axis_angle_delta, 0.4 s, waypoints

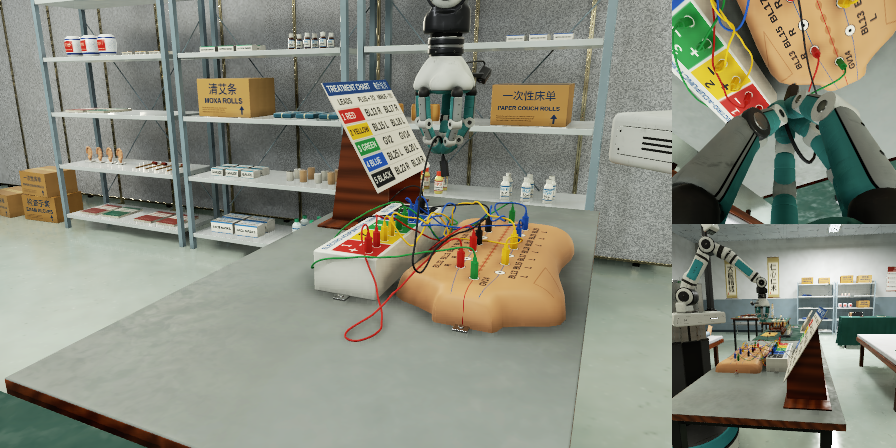R 326 421 268, -1 1 -100, -78 62 1, 0, tips 0 -4 148, 10 -2 146, 6 8 146, -4 7 146, -10 -1 147. Base. Camera -521 894 395, 92 -30 -27, -31 -95 -1

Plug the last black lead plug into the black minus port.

position: 9.4 -5.8 -0.4; rotation: -0.02 -0.04 1.00 14.1; gripper: 4.0; thumb: 0.0 3.0 -2.5; index: -3.6 1.1 -3.2; middle: -2.3 -3.0 -3.4; ring: 2.3 -3.2 -3.6; little: 3.9 1.0 -3.6
base: 0.0 0.0 0.0
